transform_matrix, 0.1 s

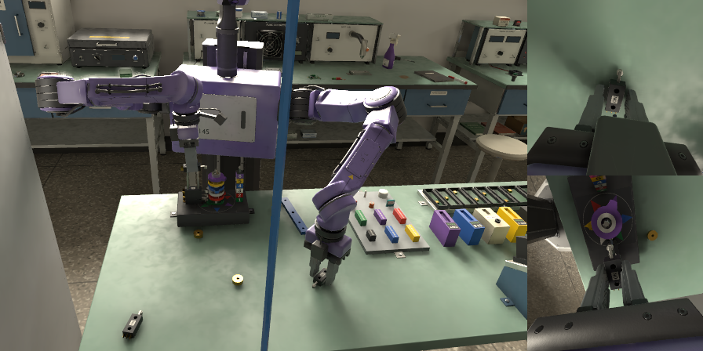R 327 -56 164, 4 7 -100, 98 21 5, 21. L 551 299 17, 0 1 -100, -59 -81 -1, 33. Base. Camera 1267 162 698, -86 -2 -51, -6 100 5
right matrix: -0.213 0.976 0.038 0.327 0.975 0.210 0.070 -0.056 0.060 0.052 -0.997 0.164; gripper: 0.021
left matrix: 0.810 -0.586 -0.001 0.551 -0.586 -0.810 0.007 0.299 -0.005 -0.005 -1.000 0.017; gripper: 0.033
base: 0.000 0.000 0.000

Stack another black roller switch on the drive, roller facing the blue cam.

right matrix: -0.213 0.976 0.038 0.326 0.975 0.210 0.070 -0.057 0.060 0.052 -0.997 0.159; gripper: 0.000
left matrix: 0.811 -0.584 0.001 0.551 -0.584 -0.811 0.008 0.299 -0.004 -0.007 -1.000 0.015
